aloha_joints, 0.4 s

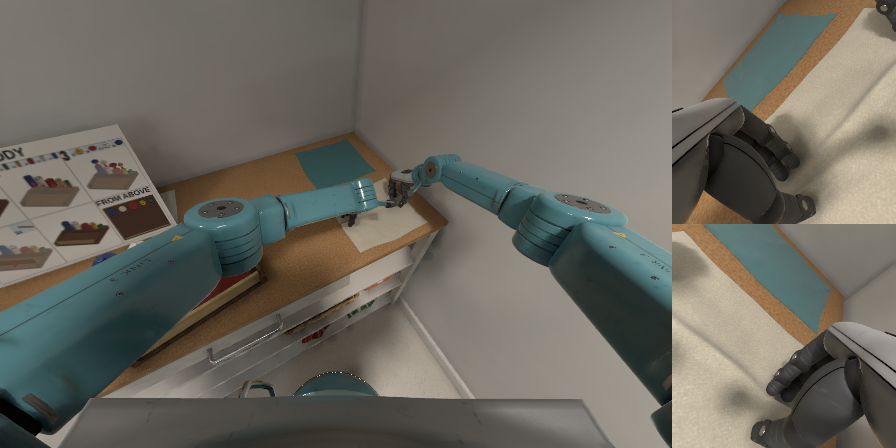R joints 75 21 -85 41 85 -34 -9, 681 -201 815, 1 0 -100, 90 43 1, 29, tips 15 16 125, 22 57 126, 4 62 125. L joints 73 -10 -93 45 33 -70 89, 599 -34 816, 1 0 -100, -95 -31 -1, 27, tips 15 -17 125, 21 -61 127, 4 -58 126. Torso joints 311. Base. Head 0 52. Camera 142 0 1359, 62 0 -79, 0 -100 0
[1.280, -0.177, -1.622, 0.792, 0.572, -1.224, 1.554, 0.28, 0.015, -0.017, 0.125, 0.021, -0.061, 0.127, 0.004, -0.058, 0.126, 1.302, 0.374, -1.485, 0.708, 1.475, -0.602, -0.158, 0.30, 0.015, 0.016, 0.125, 0.022, 0.057, 0.126, 0.004, 0.062, 0.125, 0.311, 0.000, 0.000, 0.000, 0.002, 0.907]

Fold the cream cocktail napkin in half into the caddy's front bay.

[1.276, -0.181, -1.622, 0.782, 0.576, -1.219, 1.549, 0.23, 0.015, -0.018, 0.125, 0.021, -0.060, 0.125, 0.004, -0.049, 0.126, 1.297, 0.369, -1.484, 0.697, 1.480, -0.603, -0.168, 0.00, 0.017, 0.047, 0.117, 0.020, 0.036, 0.117, 0.004, 0.052, 0.122, 0.310, 0.000, 0.000, 0.000, 0.000, 0.907]
